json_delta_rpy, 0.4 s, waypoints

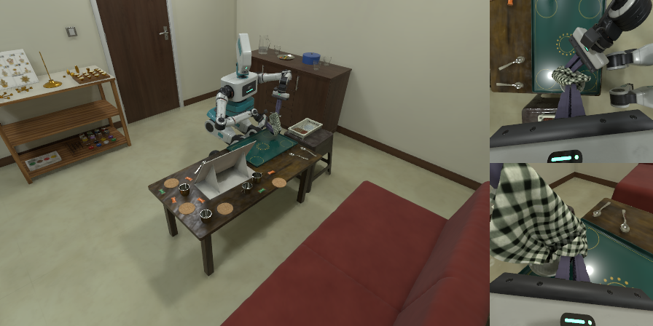R 485 -89 81, 63 41 -66, 42 -90 -16, 7. L 462 -45 239, -1 -21 -98, -100 0 1, 2. Base. Camera 1454 -1897 1245, -46 66 -59, 81 59 2

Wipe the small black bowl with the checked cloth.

{"right": {"position": {"x": 0.0, "y": 0.0, "z": 0.4}, "rotation": {"roll": 0.1, "pitch": 0.0, "yaw": 0.0}, "grip": 0.00}, "left": {"position": {"x": 0.2, "y": 0.2, "z": -78.6}, "rotation": {"roll": -0.2, "pitch": -0.4, "yaw": -0.1}, "grip": 0.00}, "base": {"forward": -0.2, "left": 0.0, "turn_left": 0.0}}
